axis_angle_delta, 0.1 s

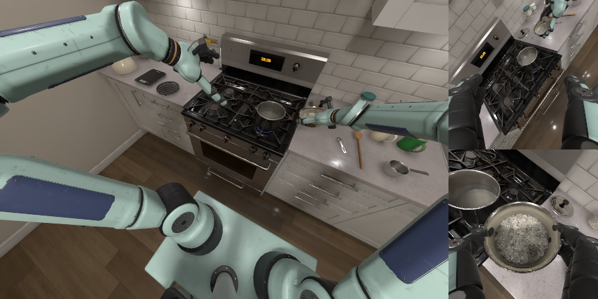R 759 -75 175, 65 32 -69, 59 -78 20, 113, tips 0 -70 177, 15 67 178, -15 64 178. L 471 313 413, 71 -31 -64, -65 -63 -42, 152, tips 0 92 177, 15 -91 178, -15 -91 178. Camera 33 36 706, 50 29 -82, 50 -87 0

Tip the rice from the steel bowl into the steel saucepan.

right position: 2.4 3.9 1.4; rotation: -0.55 0.01 0.83 8.9; gripper: 9.8; thumb: 0.0 2.1 0.1; index: 0.0 -2.1 0.0; middle: 0.0 -2.0 0.0
left position: 0.0 0.0 0.0
